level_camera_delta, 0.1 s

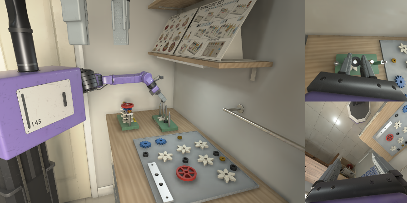R -79 -9 306, 0 100 0, 39 0 92, 94. L 86 383 1263, 64 76 6, 10 0 -99, 28. Base. Camera 572, 0 30 95, 100 -1 0

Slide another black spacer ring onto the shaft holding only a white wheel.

R500500500 L500505499500501500472 B500500500
